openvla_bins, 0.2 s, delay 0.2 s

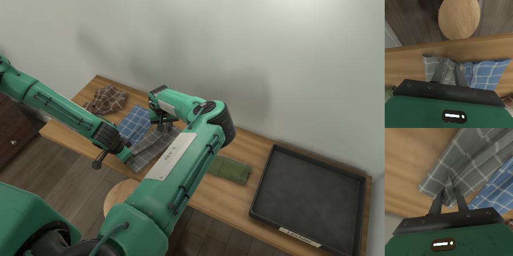R -113 0 1127, 0 54 84, -99 12 -8, 34. L -249 120 1036, 17 46 87, -72 -55 43, 28. Base. Camera 927, 0 -60 -80

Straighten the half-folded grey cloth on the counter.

128 128 128 128 128 128 79 128 128 128 128 128 128 66 128 128 128
